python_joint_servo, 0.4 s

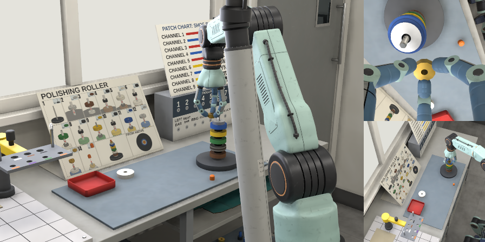R joints 24 19 77 4 73 -148, 482 -204 1000, -1 0 -100, -56 83 0, 23, tips 0 -20 146, 17 9 146, -16 9 145. Torso joints 163. Base. Camera -673 877 1457, 74 -61 -29, -64 -77 0
arm.servo_j([0.410, 0.337, 1.349, 0.073, 1.282, -2.589])
arm.gripper.move(0.023)
arm.move_thumb(0.000, -0.020, 0.146)
arm.move_index(0.017, 0.009, 0.146)
arm.move_middle(-0.016, 0.009, 0.145)
torso.move(0.163)
base.move(0.000, 0.000, 0.000)

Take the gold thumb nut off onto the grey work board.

arm.servo_j([0.278, 0.311, 1.609, 0.053, 1.042, -2.018])
arm.gripper.move(0.008)
arm.move_thumb(0.000, -0.010, 0.142)
arm.move_index(0.005, 0.002, 0.139)
arm.move_middle(-0.004, 0.003, 0.140)
